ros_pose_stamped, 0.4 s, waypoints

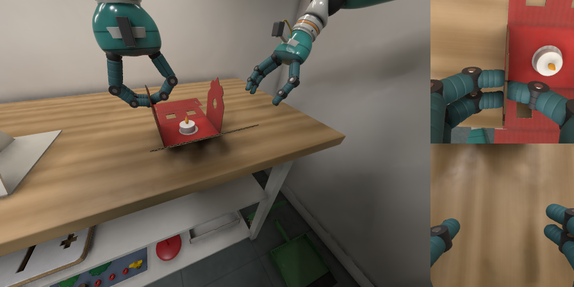R 437 -363 64, 6 57 -82, 99 -13 -2, 88, tips 0 -53 146, 12 52 147, -12 52 147. L 479 -78 80, 0 0 -100, -17 -99 0, 0, tips 0 10 129, 12 -4 130, -12 -4 130. Base. Head -32 39. Camera 174 -45 202, 66 -41 -63, -53 -85 0
right_pose: {position: {x: 0.4373, y: -0.3629, z: 0.0641}, orientation: {x: -0.719, y: -0.627, z: -0.219, w: 0.206}}
right_gripper: {position: 0.0878}
right_thumb: {thumb_x: 0.0000, thumb_y: -0.0531, thumb_z: 0.1458}
right_index: {index_x: 0.0115, index_y: 0.0518, index_z: 0.1466}
right_middle: {middle_x: -0.0115, middle_y: 0.0519, middle_z: 0.1466}
left_pose: {position: {x: 0.4791, y: -0.0782, z: 0.0804}, orientation: {x: 0.996, y: -0.084, z: -0.002, w: 0.001}}
left_gripper: {position: 0.0000}
left_thumb: {thumb_x: 0.0000, thumb_y: 0.0098, thumb_z: 0.1295}
left_index: {index_x: 0.0115, index_y: -0.0040, index_z: 0.1303}
left_middle: {middle_x: -0.0115, middle_y: -0.0037, middle_z: 0.1305}
base: {forward: 0.0000, left: 0.0000, turn_left: 0.000}
head: {pan: -0.554, tilt: 0.679}

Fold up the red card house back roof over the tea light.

right_pose: {position: {x: 0.4437, y: -0.3649, z: 0.0595}, orientation: {x: -0.709, y: -0.640, z: -0.213, w: 0.204}}
right_gripper: {position: 0.0883}
right_index: {index_x: 0.0115, index_y: 0.0514, index_z: 0.1466}
right_middle: {middle_x: -0.0115, middle_y: 0.0518, middle_z: 0.1472}
left_pose: {position: {x: 0.5021, y: -0.0867, z: 0.0794}, orientation: {x: 0.969, y: -0.249, z: 0.000, w: 0.002}}
left_thumb: {thumb_x: 0.0000, thumb_y: -0.0042, thumb_z: 0.1196}
left_index: {index_x: 0.0115, index_y: 0.0081, index_z: 0.1223}
left_middle: {middle_x: -0.0115, middle_y: 0.0086, middle_z: 0.1222}
base: {forward: 0.0000, left: 0.0001, turn_left: 0.000}
